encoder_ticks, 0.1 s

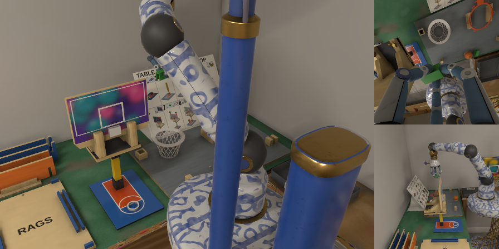R joints -49 37 -83 84 36 92 105, 501 -21 1192, -3 -1 -100, -73 -68 3, 19, tips 0 -17 147, 14 8 145, -17 9 146. Torso joints 585. Base. Camera -461 493 1657, 72 -45 -53, -52 -85 1
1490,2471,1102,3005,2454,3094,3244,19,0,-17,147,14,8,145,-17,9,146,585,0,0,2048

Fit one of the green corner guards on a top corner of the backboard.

1406,2456,1046,2977,2448,3160,3328,4,0,-1,139,0,-1,137,0,-5,135,585,0,0,2048
